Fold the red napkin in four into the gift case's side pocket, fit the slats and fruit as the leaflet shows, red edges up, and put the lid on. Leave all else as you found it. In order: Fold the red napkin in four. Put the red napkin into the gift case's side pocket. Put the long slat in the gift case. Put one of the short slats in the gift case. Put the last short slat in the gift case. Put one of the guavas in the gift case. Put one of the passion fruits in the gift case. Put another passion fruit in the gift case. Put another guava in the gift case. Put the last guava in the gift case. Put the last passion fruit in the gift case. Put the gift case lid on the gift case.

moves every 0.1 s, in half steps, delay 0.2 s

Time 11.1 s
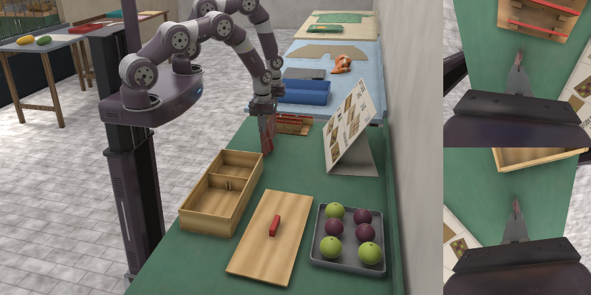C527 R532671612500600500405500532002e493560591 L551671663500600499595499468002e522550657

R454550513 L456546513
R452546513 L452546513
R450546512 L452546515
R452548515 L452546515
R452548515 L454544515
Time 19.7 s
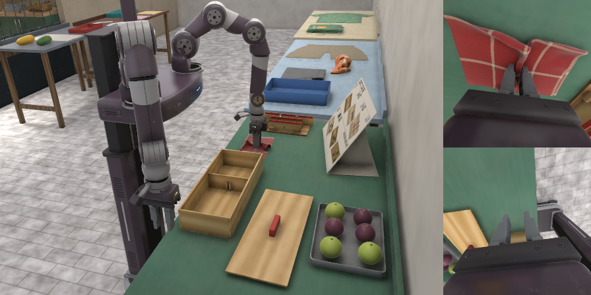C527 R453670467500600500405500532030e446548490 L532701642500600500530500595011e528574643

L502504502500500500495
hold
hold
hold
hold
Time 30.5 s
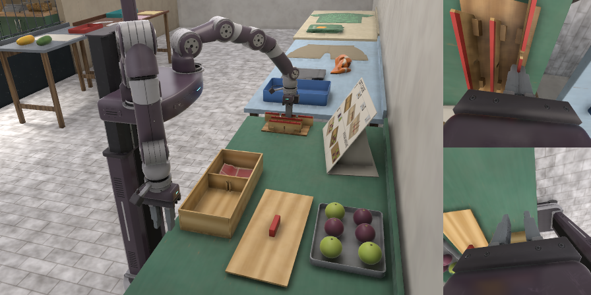C527 R453670467500600500405500532030e446548490 L575692700500600500535500594004e529588677

L498478500
L500460500
L498444500
L498432500500500500500
L498422500
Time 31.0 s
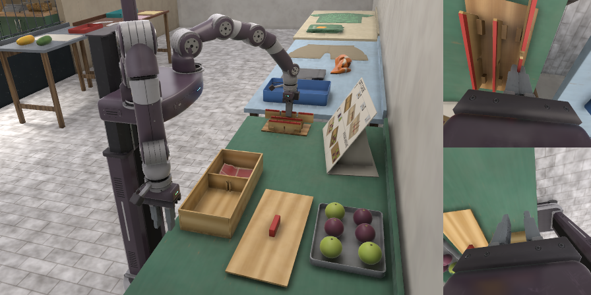C527 R453670467500600500405500532030e446548490 L575685700501600500535500594004e529581677

L498420500
L498434500
L498458500
L498480500
L498492502
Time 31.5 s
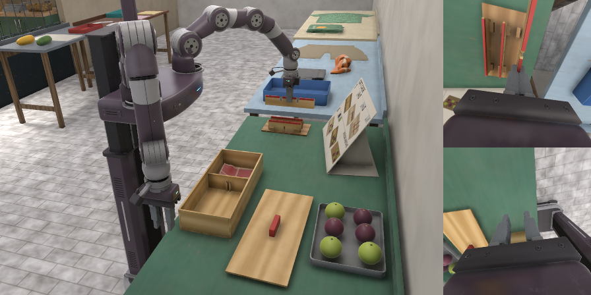C527 R453670467500600500405500532030e446548490 L575668700501600500535499594004e527567676

hold
hold
L490490481500504500500
L479482459500510500500
L465474436500516500500
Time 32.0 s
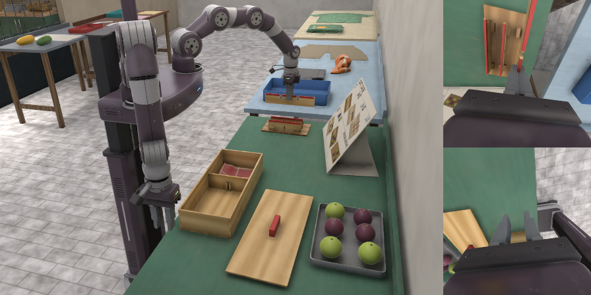C527 R453670467500600500405500532030e446548490 L575667699500600500536500593004e527565675

L455468416500522500500
L451470406500524502500
L449474405498524502500
L449482405498524502500
L451490406498524502500
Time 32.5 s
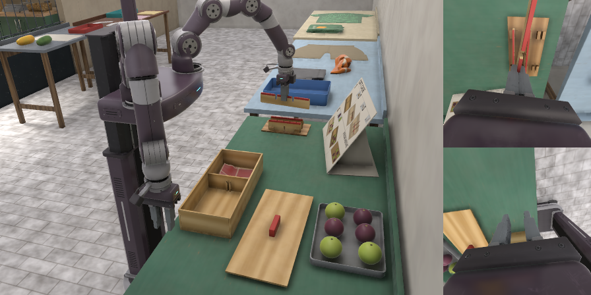C527 R453670467500600500405500532030e446548490 L564660677501600501553498585004e522549663

L451496404498526502500
L451498404498526502500
L449498405500524502500
L449500405500524502500
L451500406498524502500
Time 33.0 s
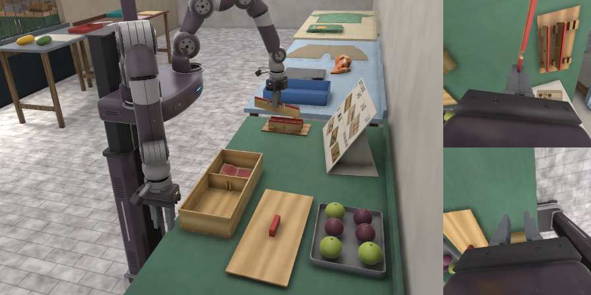C527 R453670467500600500405500532030e446548490 L551659651501600501571499570004e517541648

L453500406498526500500
L450500408498526500500
L450500408498524502500
L451500406498524502500
L451498406498524502500
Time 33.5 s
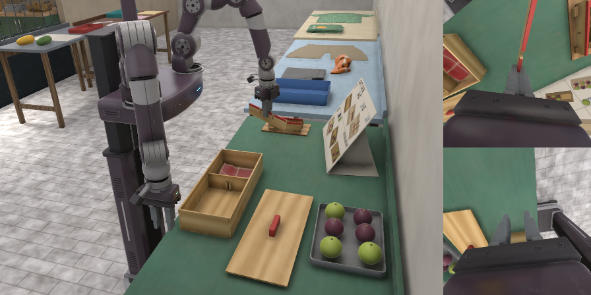C527 R453670467500600500405500532030e446548490 L538659625501600502585498552004e511538631

L449498403498526502500
L451500406498526502500
L453500406498524502500
L453500406498524502500
L451500406496524502500
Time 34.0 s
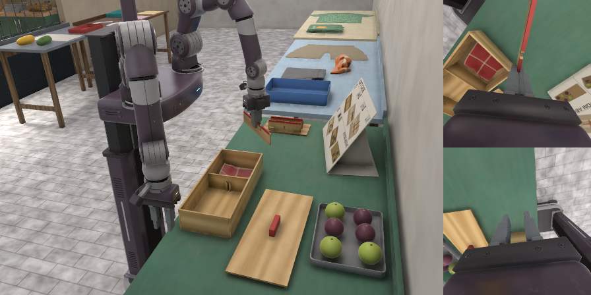C527 R453670467500600500405500532030e446548490 L526659599501600502595499532004e503538614

L451500406496524502500
L451500404498526502500
L451500404498526502500
L451500404498524502500
L451500404498524502500
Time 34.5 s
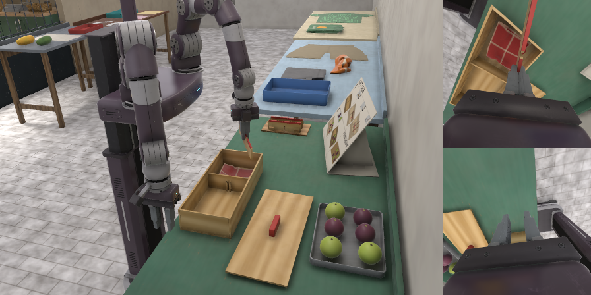C527 R453670467500600500405500532030e446548490 L513659574501600501600499509004e493540599

L451500406498524500500
L451500404498526500500
L451502404498526502500
L453506406498524502500
L453518406498524502500
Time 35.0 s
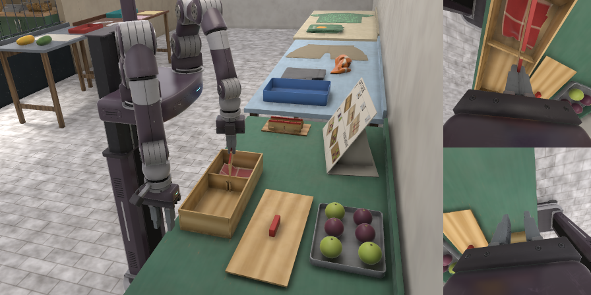C527 R453670467500600500405500532030e446547490 L500660548501600501599499487004e484547586

L456528412498522500500
L465528434498518500500
L477520457498512500500
L486510478498506502500
L493504489
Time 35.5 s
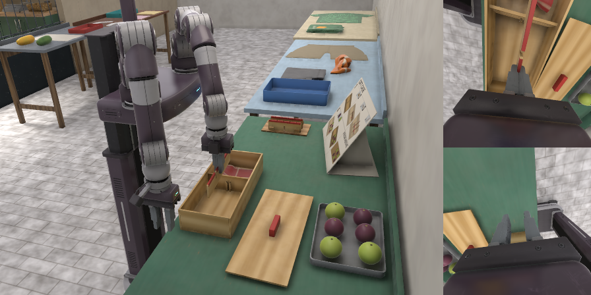C527 R453670467500600500405500532030e446547491 L490666528501600501595500470004e478559575

L497504494498502500500
L495504495
L496500498500502500500
L498498500
hold
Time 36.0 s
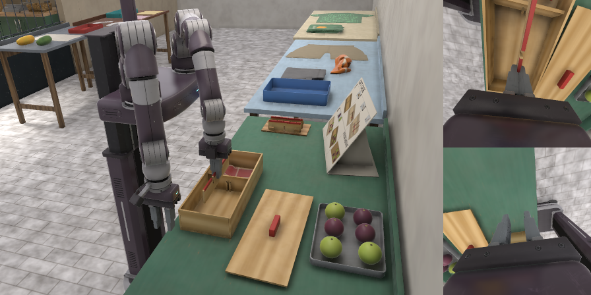C527 R453670467500600500405500532030e446547491 L489667525500600500595500468004e477561574

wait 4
L500498504
hold
hold
hold
L498502502
L496508500500498500500
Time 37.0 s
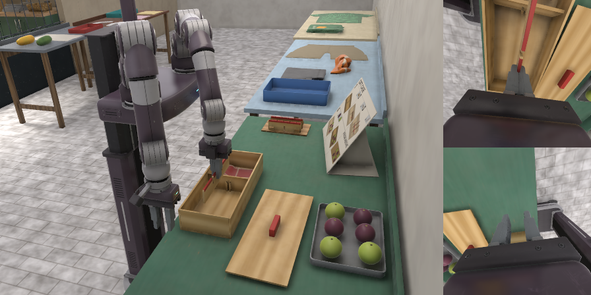C527 R453670467500600500405500532030e446547491 L489667525500600501595500468004e477561574

L496522500
L498534502
L500534504
L500526504
L498516500
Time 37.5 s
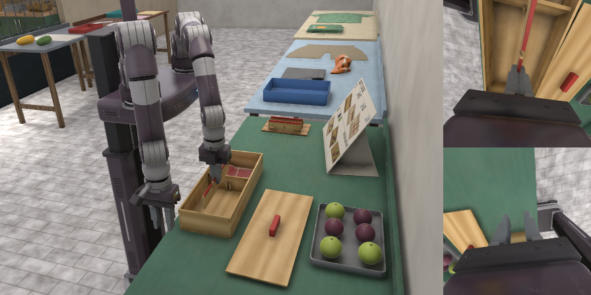C527 R453670467500600500405500532030e446547491 L489674525500600501595500468004e477567572

L496508498
L496502498
L498500500
L500502500
L500506502
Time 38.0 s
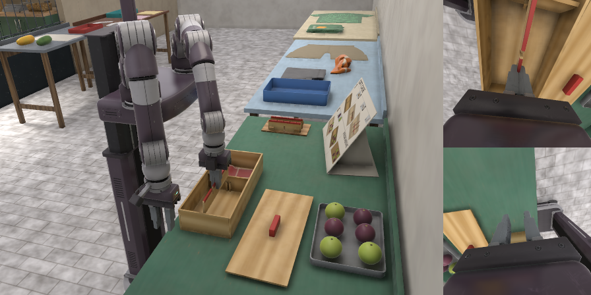C527 R453670467500600500405500532030e446547491 L489676524500600501595500468004e477570571

L500512502
L498518504
L498520504
L500522504
L500526504
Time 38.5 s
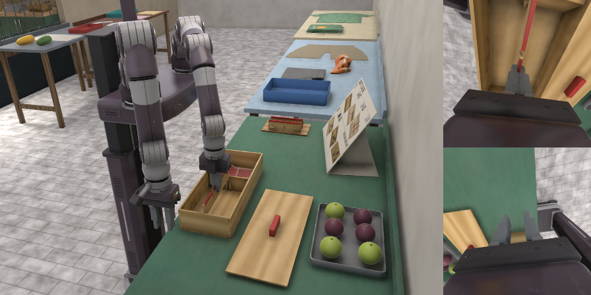C527 R453670467500600500405500532030e446547491 L489680524500600501595500468004e477573571

L500530504
L500534504
L498532502
L498526502
L500518502
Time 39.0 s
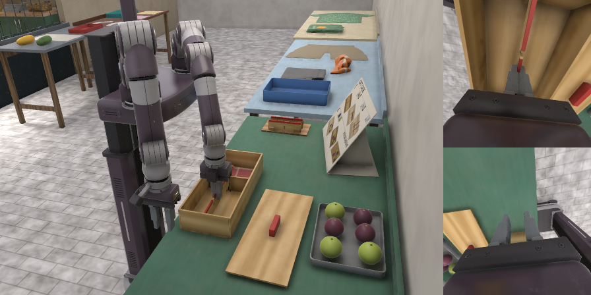C527 R453670467500600500405500532030e446547491 L489689524500600501595500468004e478581570

L500512504
L500508504
L498506502
L498504502500500500518
hold
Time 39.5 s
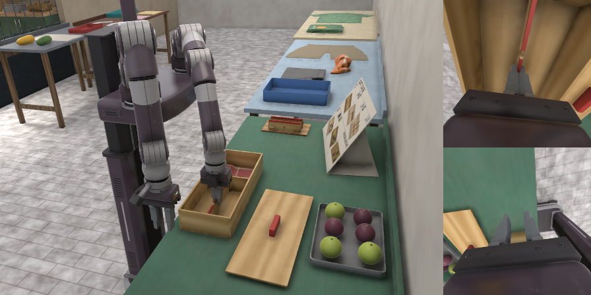C527 R453670467500600500405500532030e446547491 L489693524500600500595500468004e478584570

hold
hold
hold
hold
L500468504
L501438506
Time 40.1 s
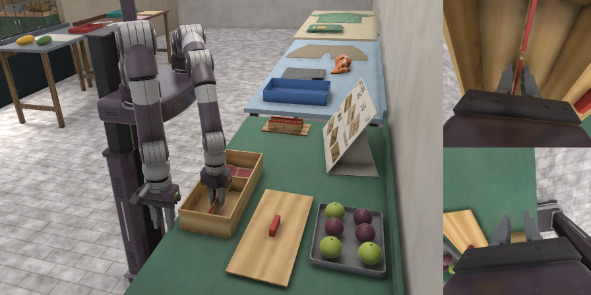C527 R453670467500600500405500532030e446547491 L489693524500600501595500468022e478585570

L501414508
L504404515500498500500
L517424544500490500500
L531454578500480500500
L539478599502474500500
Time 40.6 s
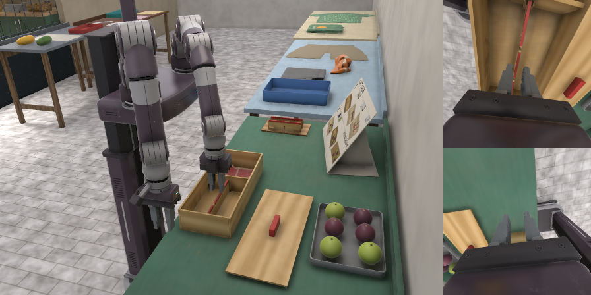C527 R453670467500600500405500532030e446547491 L490675526500600500595500470022e478565574

L540492603502472500500
L540498603502474500500
L542498606502474500503
Re500502498 L540498605502474500500e534480550
L540500605502472498500
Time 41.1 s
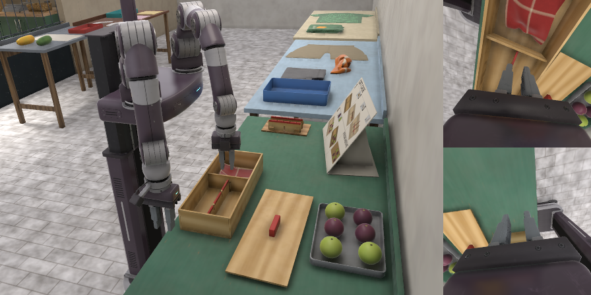C527 R453670467500600500405500532030e446548490 L500671552500600500600500492022e488553585

L540500605502472498500
L540498603502474500500
L542500606502474500500
L542500606500474498500
L540500605500472498500
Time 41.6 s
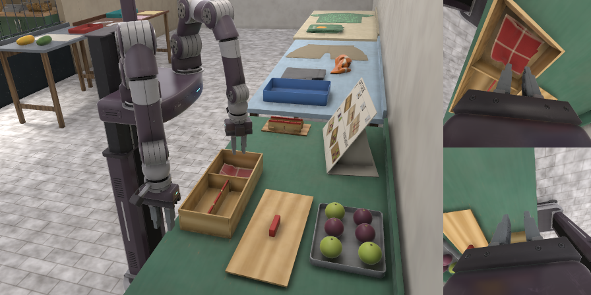C527 R453670467500600500405500532030e446548490 L512671579499600500599501517025e498549599

L542498606502472500500
L542498606502474500500
L542500606502474498500
L540502605502472498500
L542500606502472498503
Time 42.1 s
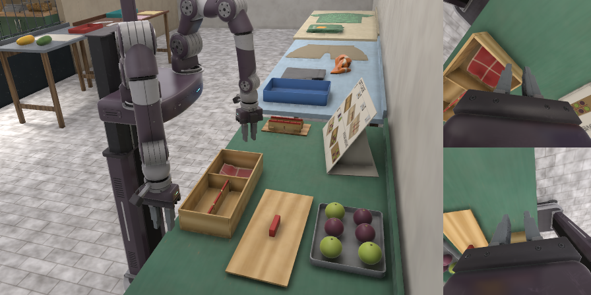C527 R453670467500600500405500532030e446548490 L523672606500600499592501540025e509547617

L542500604502474500500
L542500606502474500500
L544500604502472498500
L544500606502472498500
L542500604502474498500
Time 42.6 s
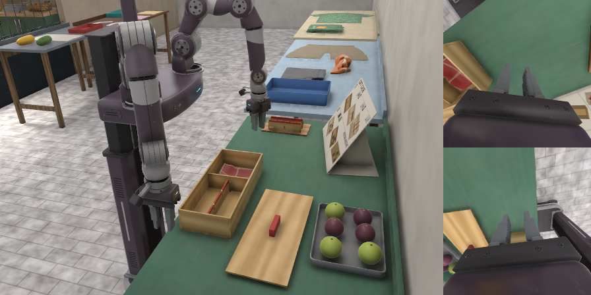C527 R453670467500600500405500532030e446548490 L534672634499600500579501561028e517548638

L542498606502474498500
L540500605502474500500
L542500606502474500500
L544500606502472498500
L544500606502472498503
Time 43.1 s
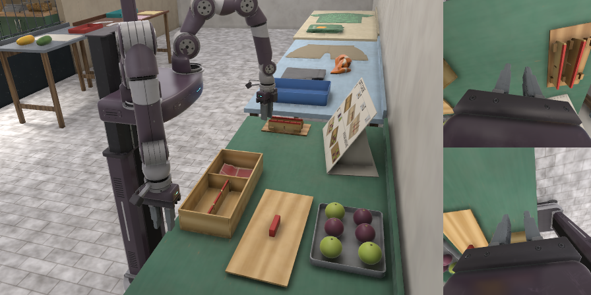C527 R453670467500600500405500532030e446548490 L545672661499600499562501579028e521551657

L542500604502474500500
L539500599502474500500
L531500582502480498500
L523500559502486498500
L512498534502490498500
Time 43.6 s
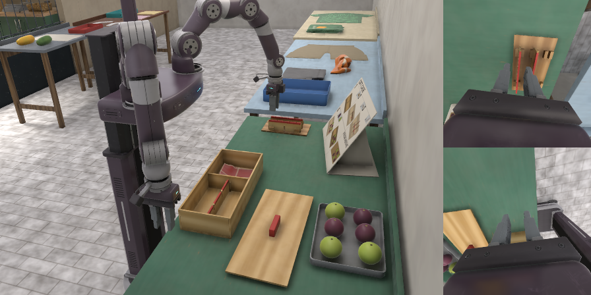C527 R453670467500600500405500532030e446548490 L556672687499600499541501591031e522558672

L506498517
L503498510
L501500508500498500500
L501500506
hold
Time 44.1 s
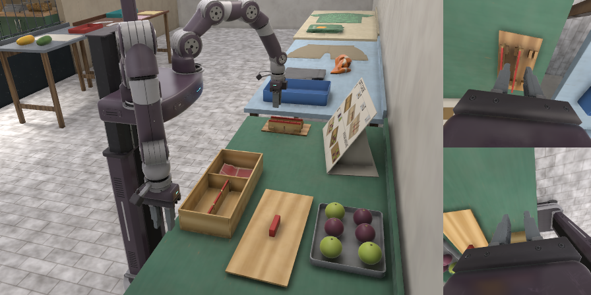C527 R453670467500600500405500532030e446548490 L559672694500600500536500593031e522560675

hold
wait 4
L498498500
hold
hold
hold
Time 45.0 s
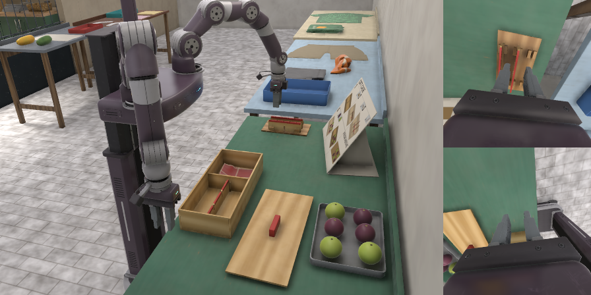C527 R453670467500600500405500532030e446548490 L560672694500600500535500594031e522560675

L509518495
L521540490
L525552489
L521554488
L513552493
L504548498
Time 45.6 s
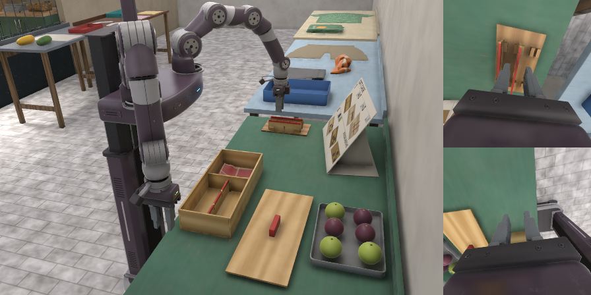C527 R453670467500600500405500532030e446548490 L564681692499600500535500594031e527570674

L500540500
L498530500
L498514500
hold
hold
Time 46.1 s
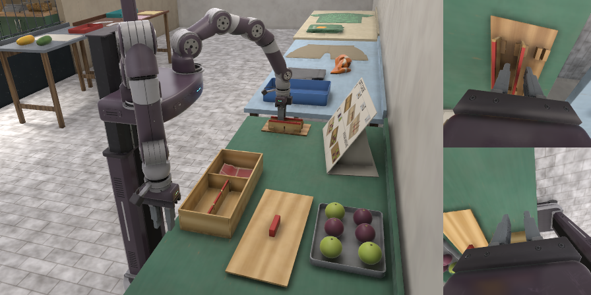C527 R453670467500600500405500532030e446548490 L565692692499600500535500594031e528579674

L500498502500500500469
hold
hold
hold
L498496500
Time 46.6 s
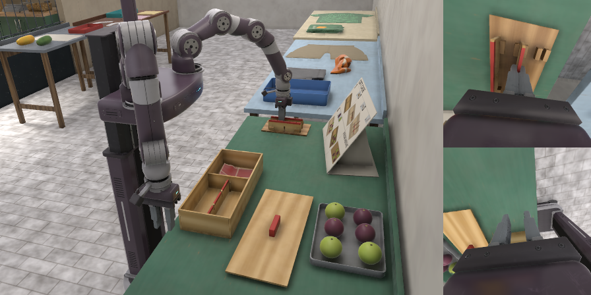C527 R453670467500600500405500532030e446548490 L565692692500600500535500594004e528579674

L498480500
L498460500
L498442500
L498432500500500500500
L498422500
L498420500
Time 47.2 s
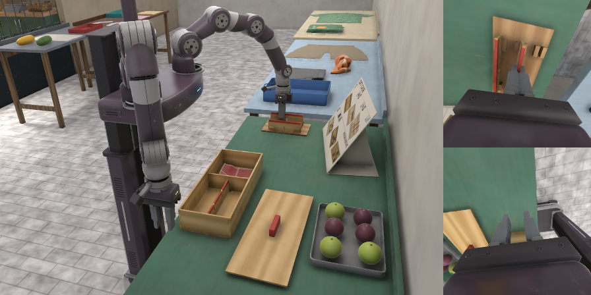C527 R453670467500600500405500532030e446548490 L565683692500600500535500594004e527569674

L498436500
L498460502
L500480502
hold
hold
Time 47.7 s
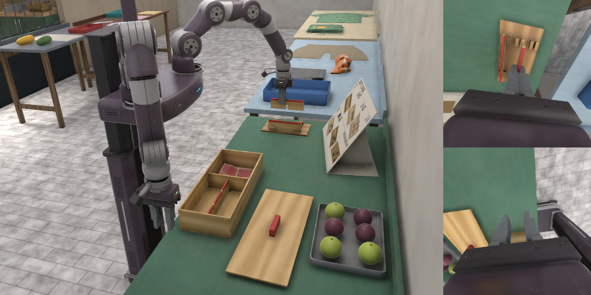C527 R453670467500600500405500532030e446548490 L565667692500600500535500594004e524558672

hold
L488490481
L477482459
L463474435500502500500
L453470416500504500500
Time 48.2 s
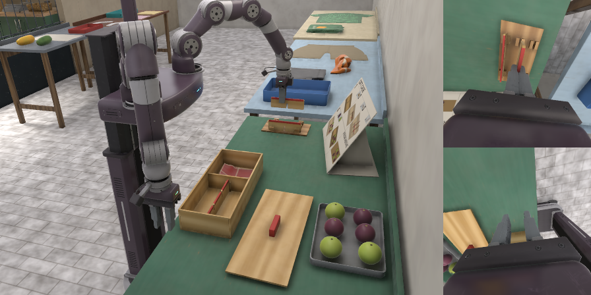C527 R453670467500600500405500532030e446548490 L564666689500600500535500594004e523555670

L450470410500504502500
L449474405498504502500
L450484408498504502500
L449490405
L449496405498504502500
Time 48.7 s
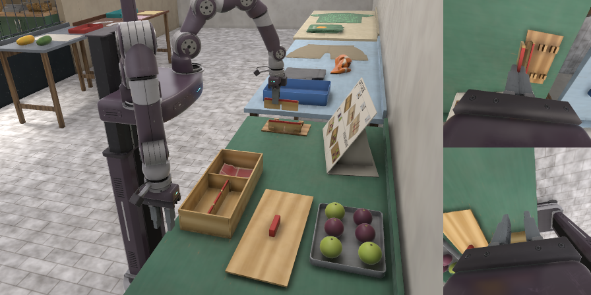C527 R453670467500600500405500532030e446548490 L552659666501600501538499592004e517542656

L449498405
L450498408498504502500
L450498408498504500500
L449500405498504500500
L448500407
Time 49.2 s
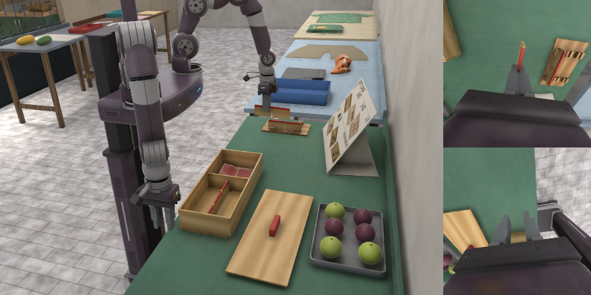C527 R453670467500600500405500532030e446548490 L540659641500600501541499591004e511537639

L450500408498504502500
L451500406
L450500408498504502500
L450500410
L448500407498504502500
